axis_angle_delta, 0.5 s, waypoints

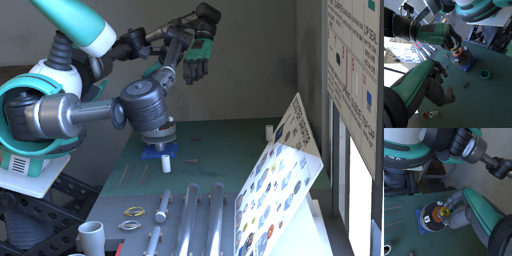R 361 104 152, -1 -2 -100, -71 71 -1, 22, tips 15 26 125, 24 63 126, 7 63 126, -10 43 56, -22 41 51. L 469 217 173, 1 1 -100, 34 94 1, 15, tips 17 -25 106, 17 -68 107, 6 -43 74, -10 -40 66, -22 -39 59. Base. Camera 623 -1530 626, -9 94 -32, 99 7 -7

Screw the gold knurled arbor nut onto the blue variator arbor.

right position: 0.0 0.0 -0.5; rotation: 0.65 -0.76 0.00 0.4; gripper: 0.7; thumb: 0.2 2.0 -0.5; index: -0.2 -1.3 -0.4; middle: -0.1 -0.7 -0.4; ring: 0.0 -0.1 0.0; little: 0.0 0.0 0.0
left position: -0.1 -0.1 0.0; rotation: -0.19 0.97 0.16 0.3; gripper: 1.6; thumb: -0.1 0.0 0.0; index: 0.0 0.0 0.1; middle: 0.0 0.0 0.0; ring: 0.0 -0.1 0.0; little: 0.0 0.0 0.0
base: 0.0 0.0 0.0
